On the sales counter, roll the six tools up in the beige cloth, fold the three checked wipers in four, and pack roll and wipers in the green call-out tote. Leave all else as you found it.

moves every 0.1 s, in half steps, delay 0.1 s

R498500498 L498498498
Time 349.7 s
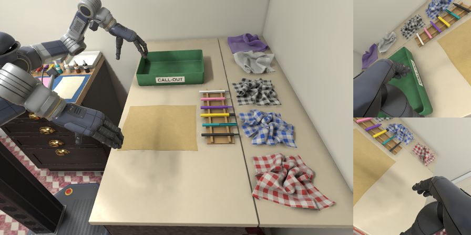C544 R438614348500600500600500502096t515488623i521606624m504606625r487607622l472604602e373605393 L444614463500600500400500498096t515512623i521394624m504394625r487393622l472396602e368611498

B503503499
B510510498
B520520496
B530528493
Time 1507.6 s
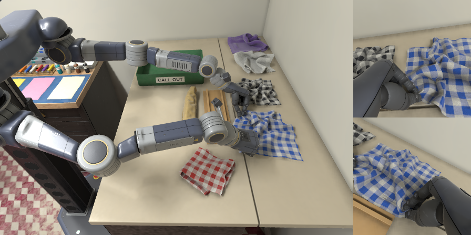C544 R547657370504596529600495503000t514541625i524551626m507553625r490541563l478540557e444611331 L556658412509589455403498477000t517463626i517449625m507455563r490457556l478459551e452607458

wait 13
L498510502
R498506500 L498508502
R496504500 L498506502
R496500502 L496502502
R496496502 L496498502
R496492502 L496494502
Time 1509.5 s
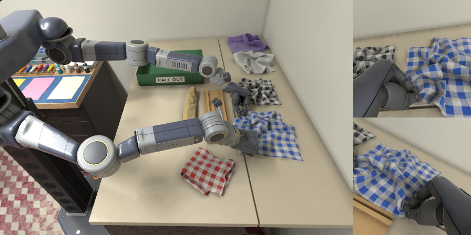C544 R547657370503596529600496503000t514541626i524551626m507553625r490541563l478540557e444611331 L556658412509589455403498477000t517462626i517449625m507455563r490457556l478459551e452607458

R496490500t502512496 L494492502
R494488500500500498500t502513496i498493498m499494498r500500499l501500499 L492488502t503459478i507534479
R492488500t502514495i498492497m499494497r500500498l500500498 L490486502502500498500t502466485i506527486m500500499l500499499
R492488500500502496500t502515495m499493497r500500497 L490486502502500496500t501474490i504520491r500500499
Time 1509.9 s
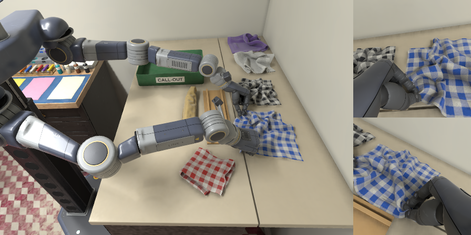C544 R547656370503596529600496503000t514541625i524551626m506553626r490541563l479540557e444611330 L556656412509589455403498477000t517462626i517449625m507455563r490457556l478459551e452607460

R494486498500502494500t503517494i497491497l500500498 L490486504502502494500t500476491i503518492
R492486498500504494500t503518494r500501498l500501498 L488486504504502494500
R492486498500504494500t503519493i497490496m500492496r500501498 L488484504504502492500m500500501
R492486496500504494500t503520492i497490496r500501498l501501498 L488484502504504492500r500500501l500500501
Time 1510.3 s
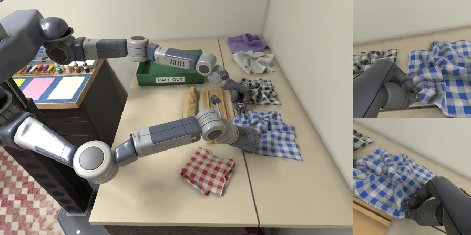C544 R546653369507595529600492501000t514541625i524550626m506552626r490541560l478540554e442611326 L555654413512590457403502477000t517462626i518447626m507455562r490457555l478458550e452606465

R492486496500504494500t503522492m499491496r500501498 L488484502504504492500
R492486498500504494500t503523491i496490496m499491495r500501498l500501498 L488486502504502492500
R492486498500504494500 L488488502504502494500
R492486498500502494500 L490488502504502494500
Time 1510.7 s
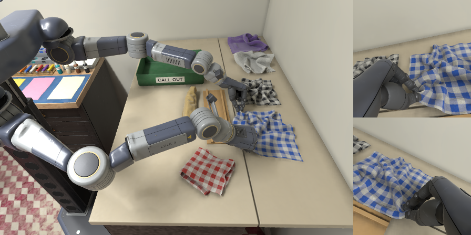C544 R546650369513595529599487498000t514541626i524549625m506551625r490542557l479541552e441611322 L553651413516590460402509480000t517462626i519447626m507455563r490457556l478458551e451604470

R492490500500502496500r500501499 L492490502
R494494498500502496500 L494494502502502498500
hold
L496498500
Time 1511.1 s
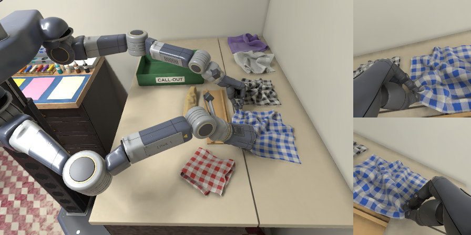C544 R545648368517594529599484496000t514541626i524549625m507551625r490543556l478542551e439611319 L552649414518591462402512481000t517462626i519448626m507455563r490457556l478458551e451603473

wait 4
R496498502
L496498500500500498500
hold
hold
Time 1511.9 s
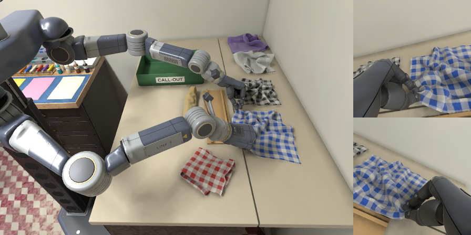C544 R545648368517594529599484496000t514541626i524549625m507551625r490543556l478542551e439611319 L552649414519591462403513482000t517462626i519448626m507455563r490457556l478458551e451603473

hold
R498492502e504488506 L496494500e504492494
R498484502e504480506 L496484500e502482492
R496472500e504474506 L498472502e502476492
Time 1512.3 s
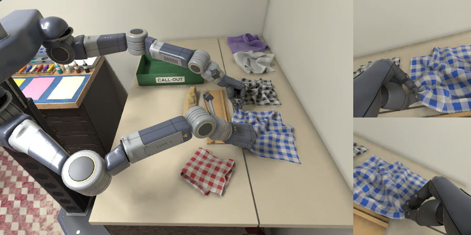C544 R545647368517594529599484496000t514541626i524549625m507551625r490543556l478542551e439610319 L552648414519591463403513482000t516461626i519448626m507455563r490457556l478458551e451602473

R496466500e504468506 L496464502e502470492
R496456500e504460506 L496456500e502462494
R496448502e504454506 L496448500e502456494
R496444500e504452506 L496444500e502454494
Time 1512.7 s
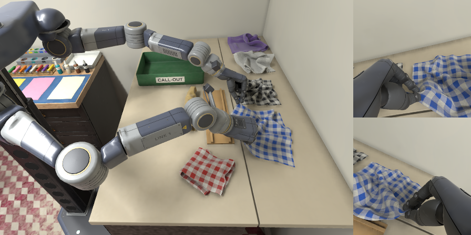C544 R545639368517594529599484496000t514541626i524549625m507551625r490543556l478542551e439603319 L552639414519591462403513482000t516461626i519448626m507455563r490457556l478458551e451595473

R498450500e504456506 L496450502e502458494
R498460500e504462508 L496460502e502466492
R496460502e504462508 L496460500e502464492
R496456502e504458506 L496456500e502460492
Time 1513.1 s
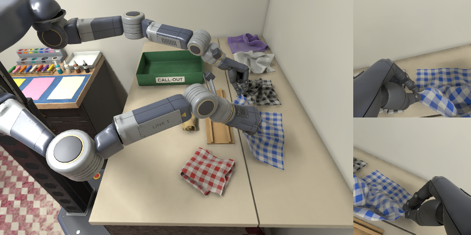C544 R545628368517594529599484496000t514541626i524549625m507551625r490543556l478542551e440593319 L552629414519591463403513482000t516461626i519448626m507455563r490457556l478458551e451585473

R496456500e504456506 L496456500e502460492
R496454500e504456506 L496456502e502460492
R496454500e504458508 L496456502e502460492
R498456502e504458508 L496456500e502460492
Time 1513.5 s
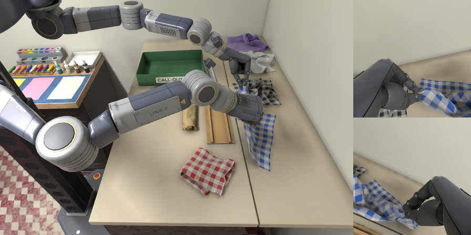C544 R545618368517594529599484496000t514541626i524549625m507551625r490543556l478542551e439583319 L552619414519591463403513482000t516461626i519448626m507455563r490457556l478458551e451575473

R498458502e504458508 L496456500e502460492
R496454500e504456506 L496454500e502458492
R496454500e504456506 L496454502e502458492
R496454502e504456506 L496454502e502460492
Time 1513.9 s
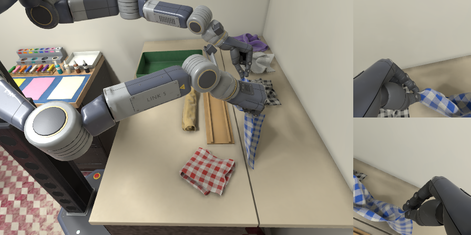C544 R545609368517594529599484496000t514541626i524549625m507551625r490543556l478542551e439573319 L552609414519591463403513482000t516461626i519448626m507455563r490457556l478458551e451565473

R496458502e504460508 L496456500e502462492
R496456500e504460506 L496456500e502460492
R496460500e504462506 L496460500e502464492
R496462500e504464508 L496462502e500466492
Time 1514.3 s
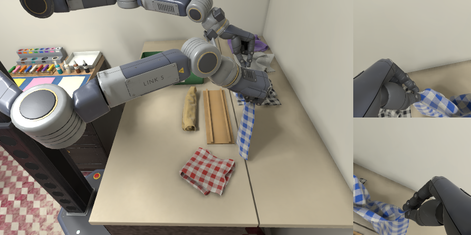C544 R545598368517594529599484496000t514541626i524549625m507551625r490543556l478542551e439562319 L552599414519591462403513482000t516461626i519448626m507455563r490457556l478458551e451553473

R496466502e504464508 L496468502e500468492
R496476502e504470508 L496476502e500474492
R496488500 L496486500
L496494500
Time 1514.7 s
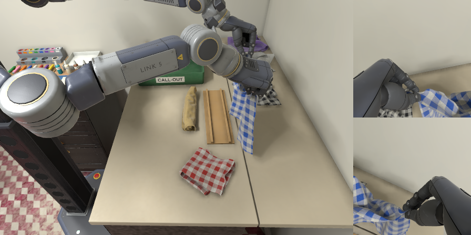C544 R545593368517594529599484496000t514541626i524549625m507551625r490543556l478542551e439556319 L552594414519591462403513482000t516461626i519448626m507455563r490457556l478458551e450548473

hold
hold
hold
R496496502
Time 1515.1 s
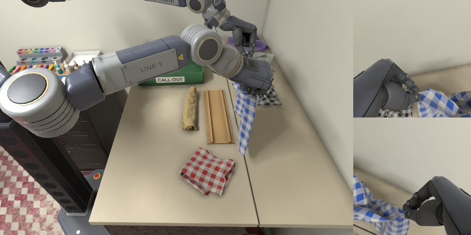C544 R545593368517594529599484496000t514541626i524549625m507551625r490543556l478542551e439556319 L552594414519591462403513482000t516461626i519448626m507455563r490457556l478458551e450548473

hold
hold
hold
hold
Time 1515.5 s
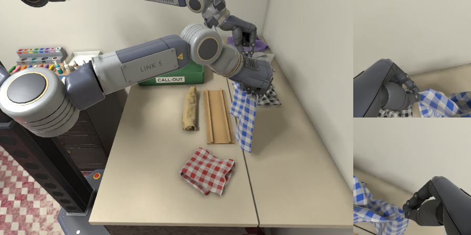C544 R545593368517594529599484496000t514541626i524549625m507551625r490543556l478542551e439556319 L552594414519591463403513482000t516461626i519448626m507455563r490457556l478458551e450548473

R494494500 L494496502
R492490500 L490492502502502500500
R490486500498502498500 L486488505504502498500
R486484499498504498500 L484484505504504496500
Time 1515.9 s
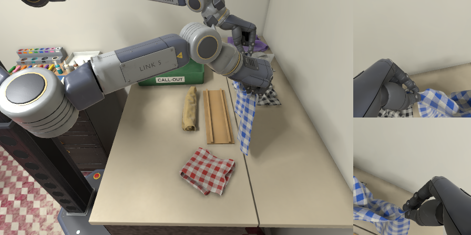C544 R544592368517594529599483496000t514541626i524549625m507551625r490543556l478542551e439556318 L551593414519591463402513483000t516461626i519448626m507455563r490457556l478458551e450547474

R484480499498504498500 L480480507504504496500
R482476499498504496500 L476478509506506496500
R476474499 L474474511508508496500
R472472499498502498500 L470470509508508496500
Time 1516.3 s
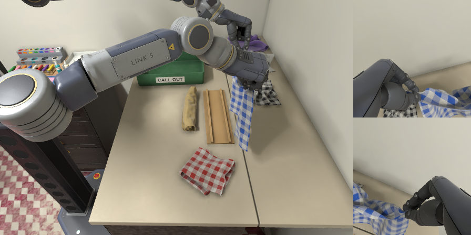C544 R541588368520594527598481493000t514541626i524549625m507551625r490543556l478542551e438554315 L547589416520592467402517487000t516461626i519448626m507455563r490457556l478458551e449545479

R466472499496502496500 L464470511508508496500e489480532
R458474500 L457472512508510496500e485476535
R452478500498500498500 L451476512508510496500e483480537
R450482502496500500500 L446480510508508498500e483482533
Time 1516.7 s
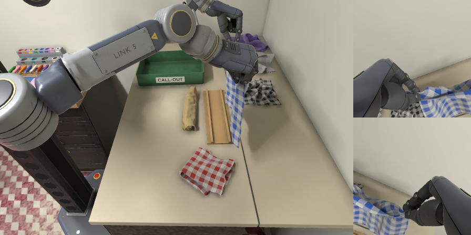C544 R534582367523594525597478492000t514541626i524549625m507551625r490543556l478542551e434552309 L540583418521593471402521495000t516461626i519448626m507455563r490457556l478458551e446540487

R446486502496498502500e483490475 L444484510506508498500t501475490i501521490e483486533
R442488504498496502500t504527489i496488495m498490494e479490473 L444486510504508500500t502471488i502525488e481488533
R438492504498494502500t504531487i495486494m498488493e477496473 L440490508504508502500t502467485i503529485e481488531
R436498506498494502500t505534484i494485493m499486492e477502475 L434496505504508502500t502471488i503525488e481492529
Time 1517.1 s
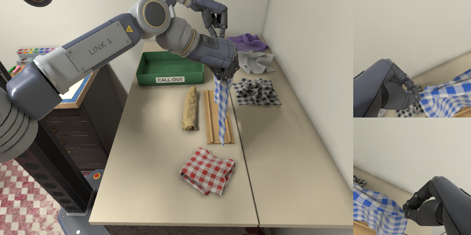C544 R520580368522595523598479495000t513541625i525548625m504551625r490543556l478542551e428551301 L526580421520595474402521503000t515461626i517448626m507455563r490457556l478458551e440535497

R434498505498494502500t506537482i493484493m501485491e477502477 L432496505504508502500t504467485i505529485e477494533
R432500505498494504500t508540479i492484492m502484490e477502477 L430500507504506502500t504464482i506532482e479492529
R434500505496492504500t507537481i493485493m502485491e477500479 L430500507504506502500t505460479i507535479e477490527
R434500505496492502500t507535483i494485493l500500499e477500481 L432500507502508502500t506457476i508538476e475490527
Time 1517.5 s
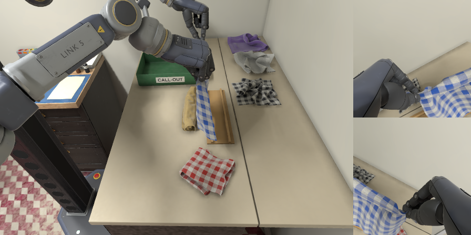C544 R507580369520595522598480499000t513542625i525548625m505552625r490543556l478542551e423551297 L512580422518595476402521507000t515461626i517448626m507455563r490457556l478458551e436534503

R434500505498494504500t505531486i494487494m499486493e477500481 L432500507502508502500
R434500505498494504500t506533484i494486493m500486492e477500481 L430500507504508504500
R434500505498494504500t506531485e477496481 L432500505504506504500t505460479i507535479
R434500505498494504500t505525489i499486494m500489494r499500499 L432500505504506502500t506457476i508538476
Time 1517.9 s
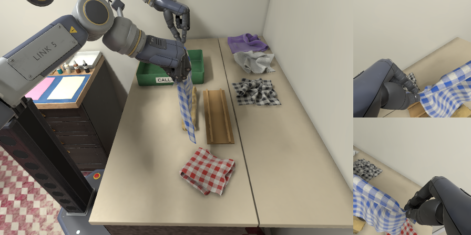C544 R491580370517596521598482505000t512542625i521552626m503552625r490543556l478542550e416551291 L495580423515596477403518514000t515461626i517448626m507455563r490457556l478458551e428531511

R434498503496492502500t506529487i498484493m502488493 L430500505504508502500t505463482i507532482r500500499
R434498505496492502500t505521492i499487495m502491496 L430500507502508504500t503471487i504525488m500499499l500500499e473494521
R434500505498494504500 L432500507502506504500t503473488i504523489m500500499e473488519
R436500506498494504500i493490496 L434500507504506502500t503474489i504522490e477506519
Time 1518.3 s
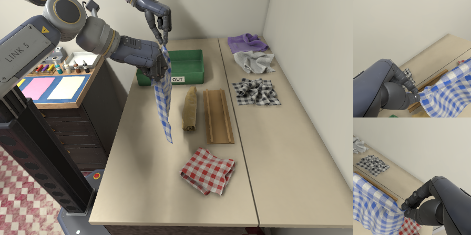C544 R478580371515597520598483510000t515542625i526550626m508552626r489543555l478542550e412551288 L482580425513597478403517519000t515461626i517448626m507454562r490457555l477458550e423530515

R442500504498494502500 L438500506504506502500t502477491i503520492l501500500e483528517
R448500504498494502500 L444500504502506502500
R454500504498496504500 L452500504502506502500m500500501
R460500502498496502500 L458500504502504502500t503476491
